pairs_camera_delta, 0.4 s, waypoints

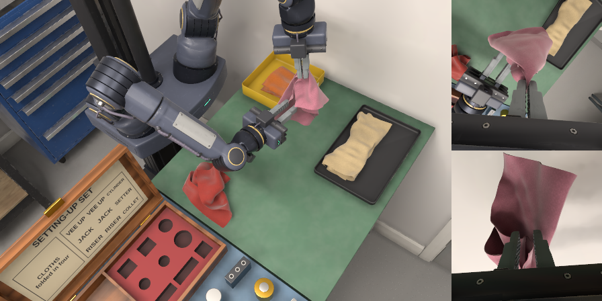R 165 -113 1064, 71 -58 40, -71 -55 45, 18. L 180 -183 948, 21 61 76, 96 3 -29, 3. Camera 1091, -10 -55 -83

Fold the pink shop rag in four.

R: position x=+0 y=-10 z=-5 rotation rx=+0.1 ry=+0.0 rz=+0.0 grip=-4 | L: position x=+0 y=+0 z=+0 grip=+1
